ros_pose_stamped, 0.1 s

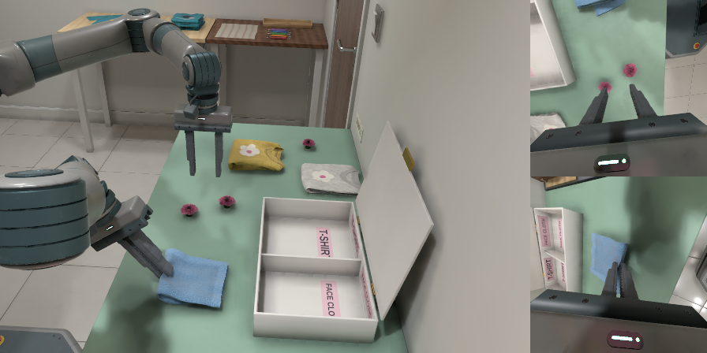R 540 -21 45, 57 -1 -82, -82 0 -57, 7. L 590 254 122, 0 0 -100, -100 1 0, 52. Base. Camera 747 -707 723, -1 84 -54, 100 3 4
right_pose: {position: {x: 0.5401, y: -0.0206, z: 0.0452}, orientation: {x: -0.673, y: 0.677, z: -0.212, w: 0.208}}
right_gripper: {position: 0.0071}
left_pose: {position: {x: 0.5900, y: 0.2537, z: 0.1217}, orientation: {x: 0.704, y: -0.711, z: 0.000, w: 0.000}}
left_gripper: {position: 0.0517}
base: {forward: 0.0000, left: 0.0000, turn_left: 0.000}

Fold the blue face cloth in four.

right_pose: {position: {x: 0.5249, y: -0.0207, z: 0.0340}, orientation: {x: -0.667, y: 0.672, z: -0.226, w: 0.227}}
right_gripper: {position: 0.0052}
left_pose: {position: {x: 0.5900, y: 0.2536, z: 0.1217}, orientation: {x: 0.704, y: -0.711, z: 0.000, w: 0.000}}
base: {forward: 0.0000, left: 0.0003, turn_left: 0.000}
